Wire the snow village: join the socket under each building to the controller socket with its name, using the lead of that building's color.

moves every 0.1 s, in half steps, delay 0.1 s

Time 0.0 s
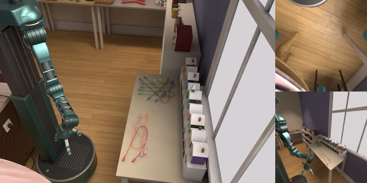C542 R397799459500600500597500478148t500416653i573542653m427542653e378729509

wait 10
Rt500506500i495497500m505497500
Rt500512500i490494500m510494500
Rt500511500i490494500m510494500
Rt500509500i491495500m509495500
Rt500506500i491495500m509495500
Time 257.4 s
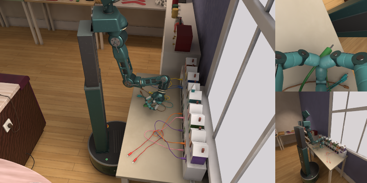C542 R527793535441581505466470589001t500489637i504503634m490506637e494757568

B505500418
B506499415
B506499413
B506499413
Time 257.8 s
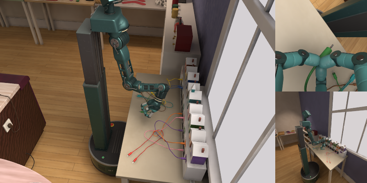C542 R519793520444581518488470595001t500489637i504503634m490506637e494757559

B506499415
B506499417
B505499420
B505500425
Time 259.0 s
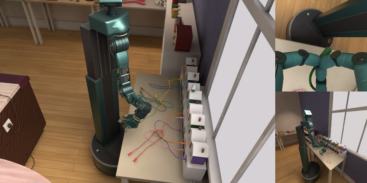C542 R489793493461581544538470588001t500489637i504503634m490506637e487757540

hold
hold
B500500500
hold
hold
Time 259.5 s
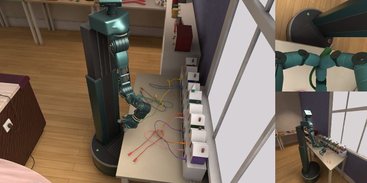C542 R489793493461581545538470587001t500489637i504503634m490506637e487757539

E508500
E530500
E561500
E596500
E625500
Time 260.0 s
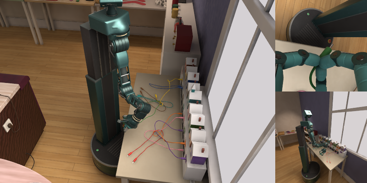C542 R489793493461581545538470587001t500489637i504503634m490506637e487757539

E647500
E657500
E656500
E643500
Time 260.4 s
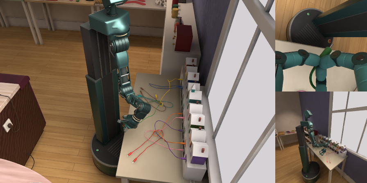C542 R489793493461581545538470587001t500490637i504503634m490506637e487757539

E619500
E586500
hold
hold
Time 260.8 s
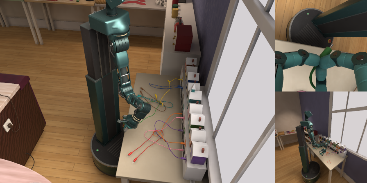C542 R489793493461581545538470587001t500490637i504503634m490506637e487757539

hold
hold
hold
hold
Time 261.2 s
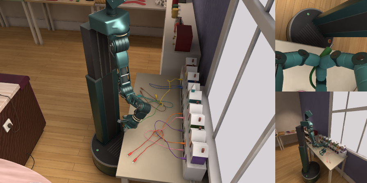C542 R489793493461581545538470587001t500490637i504503634m490506637e487757539

hold
hold
hold
hold
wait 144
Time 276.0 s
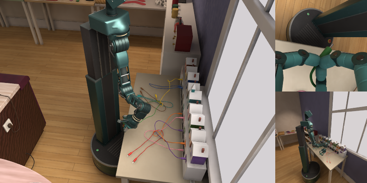C542 R489793493461581545538470587001t500490637i504503634m491505637e487757539

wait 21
R497494480493502496500
R493486456485504491500
R491482438479506491500
R489480431479506491500
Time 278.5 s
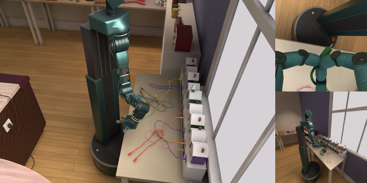C542 R488792488465585540539474588001t500490637i504503634m491505637e487757538

R488480427479504491500
R488480427480504493500
R486482427480504495500
R486482425482502494500
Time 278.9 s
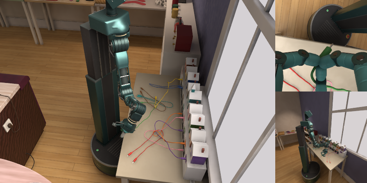C542 R485788470472592527541486590001t500490637i504503634m491505637e488755529

R486484425484502496500
R486484425486502495500
R482486426489502497500
R480486427489502497500
